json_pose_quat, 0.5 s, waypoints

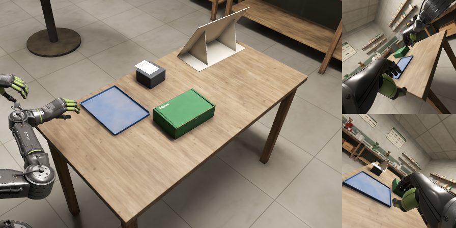R 557 53 966, 64 5 -76, 76 8 64, 27, tips 15 26 124, 21 68 125, 4 68 125, -13 69 122, -27 71 109. L 406 276 951, 39 -27 -88, -73 50 -47, 44, tips 15 -17 125, 21 -76 125, 4 -77 125, -13 -78 121, -28 -79 109. Base. Camera 294 -977 1921, 44 58 -69, 82 -57 5
{"right": {"position": [0.557, 0.053, 0.966], "rotation": [0.235, 0.629, 0.698, 0.250], "gripper": 0.027, "thumb": [0.015, 0.026, 0.124], "index": [0.021, 0.068, 0.125], "middle": [0.004, 0.068, 0.125], "ring": [-0.013, 0.069, 0.122], "little": [-0.027, 0.071, 0.109]}, "left": {"position": [0.406, 0.276, 0.951], "rotation": [0.112, -0.450, 0.859, -0.216], "gripper": 0.044, "thumb": [0.015, -0.017, 0.125], "index": [0.021, -0.076, 0.125], "middle": [0.004, -0.077, 0.125], "ring": [-0.013, -0.078, 0.121], "little": [-0.028, -0.079, 0.109]}, "base": [0.000, 0.000, 0.000]}

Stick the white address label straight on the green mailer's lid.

{"right": {"gripper": 0.028, "index": [0.021, 0.068, 0.126], "ring": [-0.013, 0.068, 0.122], "little": [-0.028, 0.070, 0.109]}, "left": {"position": [0.406, 0.276, 0.952], "ring": [-0.012, -0.078, 0.122], "little": [-0.027, -0.080, 0.109]}, "base": [0.008, 0.134, -0.147]}
